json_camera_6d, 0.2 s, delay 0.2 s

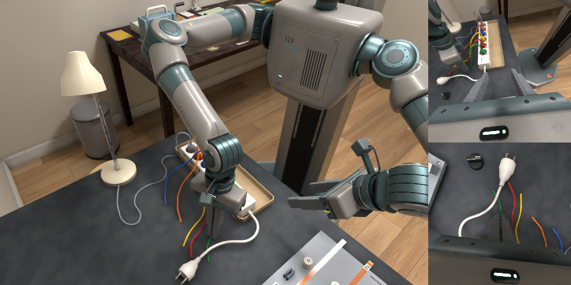R -2 236 779, -8 82 56, -87 -34 37, 3. L 215 125 701, -40 19 90, 81 -38 44, 66. Camera 708, 0 -75 -66
{"right": {"position": [-0.002, 0.236, 0.779], "rotation": [-0.494, 0.459, -0.738, -0.866, -0.336, 0.371], "gripper": 0.003}, "left": {"position": [0.215, 0.125, 0.701], "rotation": [-0.430, -0.903, 0.004, 0.811, -0.384, 0.442], "gripper": 0.066}}

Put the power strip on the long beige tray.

{"right": {"position": [-0.030, 0.258, 0.753], "rotation": [-0.461, 0.387, -0.799, -0.880, -0.317, 0.354], "gripper": 0.000}, "left": {"position": [0.215, 0.125, 0.701], "rotation": [-0.430, -0.903, 0.004, 0.811, -0.384, 0.441], "gripper": 0.066}}
